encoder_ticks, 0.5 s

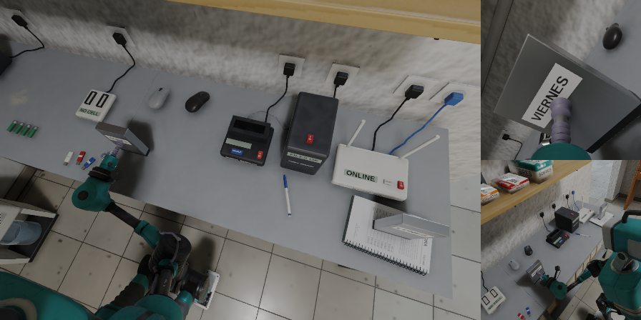R joints 58 -13 -76 74 -62 -77 -50, 474 173 129, 100 1 -1, 0 -71 -71, 0. Torso joints 380. Camera 300 -317 725, 34 17 -93, 29 -95 -7
2710,1895,1182,2892,1344,1177,1484,0,380

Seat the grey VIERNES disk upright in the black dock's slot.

2739,2079,1266,3090,1433,1236,1409,0,379
